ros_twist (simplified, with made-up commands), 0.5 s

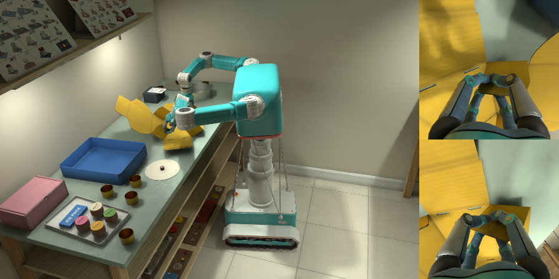R 449 -116 64, 1 -1 -100, -74 68 -1, 0, tips 0 -7 121, 12 0 125, 0 6 122, -8 0 123. L 530 132 57, 50 4 -87, 57 74 36, 6, tips 0 10 123, 7 0 122, 0 -10 124, -8 0 123. Base. Camera -28 1883 1084, 15 -84 -52, -99 -13 -8

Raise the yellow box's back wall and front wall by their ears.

right_twist: {linear: {x: 0.028, y: 0.001, z: -0.046}, angular: {x: 0.01, y: 0.00, z: 0.00}}
right_gripper: {position: 0.000}
right_thumb: {thumb_x: 0.000, thumb_y: 0.000, thumb_z: 0.000}
right_index: {index_x: 0.000, index_y: 0.000, index_z: 0.000}
right_middle: {middle_x: 0.000, middle_y: 0.000, middle_z: 0.000}
right_ring: {ring_x: 0.000, ring_y: 0.000, ring_z: 0.000}
left_twist: {linear: {x: -0.034, y: 0.000, z: -0.041}, angular: {x: 0.00, y: 0.00, z: 0.00}}
left_gripper: {position: 0.000}
left_thumb: {thumb_x: 0.000, thumb_y: 0.000, thumb_z: 0.000}
left_index: {index_x: 0.002, index_y: 0.000, index_z: 0.001}
left_middle: {middle_x: 0.000, middle_y: 0.000, middle_z: 0.000}
left_ring: {ring_x: -0.002, ring_y: 0.000, ring_z: 0.002}
cmd_vel: {linear: {x: 0.000, y: 0.000}, angular: {z: 0.000}}
